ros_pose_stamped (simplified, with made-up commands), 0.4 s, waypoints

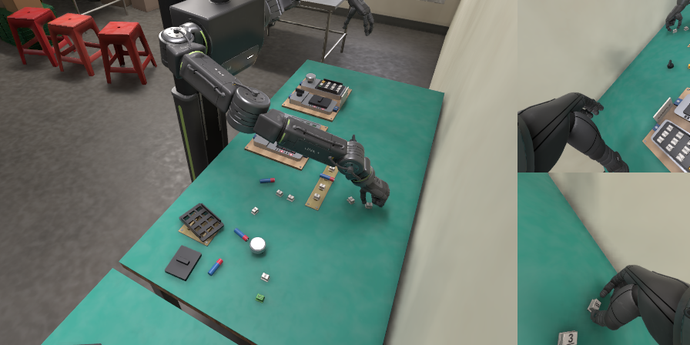R 707 -90 26, 0 0 -100, 85 52 0, 13, tips 13 21 104, 13 58 105, 5 37 63, -8 34 56, -18 33 50. L 328 465 264, 0 0 -100, -100 0 0, 81, tips 13 10 103, 18 -89 104, 3 -90 105, -11 -90 102, -24 -88 86. Base. Camera 811 -768 763, -43 55 -72, 79 62 0
right_pose: {position: {x: 0.7071, y: -0.0902, z: 0.0259}, orientation: {x: 0.490, y: 0.872, z: -0.001, w: 0.001}}
right_gripper: {position: 0.0134}
right_thumb: {thumb_x: 0.0125, thumb_y: 0.0213, thumb_z: 0.1042}
right_index: {index_x: 0.0128, index_y: 0.0576, index_z: 0.1053}
right_middle: {middle_x: 0.0053, middle_y: 0.0369, middle_z: 0.0625}
right_ring: {ring_x: -0.0085, ring_y: 0.0339, ring_z: 0.0555}
right_little: {little_x: -0.0181, little_y: 0.0331, little_z: 0.0501}
left_pose: {position: {x: 0.3277, y: 0.4651, z: 0.2642}, orientation: {x: 0.707, y: -0.707, z: 0.000, w: 0.001}}
left_gripper: {position: 0.0806}
left_thumb: {thumb_x: 0.0127, thumb_y: 0.0104, thumb_z: 0.1033}
left_index: {index_x: 0.0177, index_y: -0.0891, index_z: 0.1042}
left_middle: {middle_x: 0.0034, middle_y: -0.0895, middle_z: 0.1052}
left_ring: {ring_x: -0.0105, ring_y: -0.0901, ring_z: 0.1021}
left_little: {little_x: -0.0237, little_y: -0.0879, little_z: 0.0857}
base: {forward: 0.0000, left: 0.0000, turn_left: 0.000}

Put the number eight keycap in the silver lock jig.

right_pose: {position: {x: 0.7069, y: -0.0920, z: 0.0170}, orientation: {x: 0.490, y: 0.872, z: -0.001, w: 0.001}}
right_gripper: {position: 0.0136}
right_thumb: {thumb_x: 0.0126, thumb_y: 0.0215, thumb_z: 0.1042}
right_index: {index_x: 0.0127, index_y: 0.0573, index_z: 0.1053}
right_middle: {middle_x: 0.0053, middle_y: 0.0360, middle_z: 0.0620}
right_little: {little_x: -0.0175, little_y: 0.0332, little_z: 0.0494}
left_pose: {position: {x: 0.3277, y: 0.4651, z: 0.2641}, orientation: {x: 0.707, y: -0.707, z: 0.000, w: 0.001}}
base: {forward: 0.0000, left: -0.0002, turn_left: 0.000}
